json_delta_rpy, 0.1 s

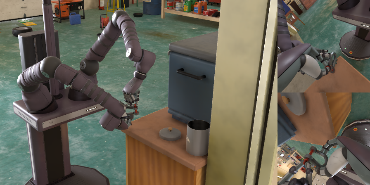R 487 130 96, -59 78 20, -1 24 -97, 49, tips 15 9 140, 24 72 141, 7 74 140, -9 36 58, -23 36 52. L 519 149 145, -1 24 -97, 21 95 23, 0, tips 16 -32 140, 15 -49 140, 7 -37 65, -10 -37 58, -23 -35 52. Camera 1811 -983 912, -69 62 -38, 67 74 0

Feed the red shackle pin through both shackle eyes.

{"right": {"grip": 0.30}, "left": {"position": {"x": -0.1, "y": 0.2, "z": 0.6}, "rotation": {"roll": -0.1, "pitch": 0.0, "yaw": -0.3}}}
